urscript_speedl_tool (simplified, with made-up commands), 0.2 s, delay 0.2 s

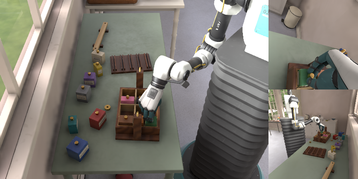R 72 938 796, -4 100 1, -53 -1 -85, 7, tips 15 36 125, 23 59 125, 6 57 126, -10 42 57, -22 41 52. Base. Camera 1030, 0 70 71, 100 0 0

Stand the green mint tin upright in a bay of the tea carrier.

speedl(in_tool([0.000, 0.000, 0.000, 0.00, 0.00, 0.00]), a=5)
rq_move(224)
set_thumb([-0.001, -0.027, 0.000])
set_index([0.002, 0.021, 0.000])
set_middle([0.000, 0.022, -0.001])
set_ring([0.000, 0.000, 0.000])
set_little([0.000, 0.000, 0.000])
set_base([0.000, 0.000, 0.00])
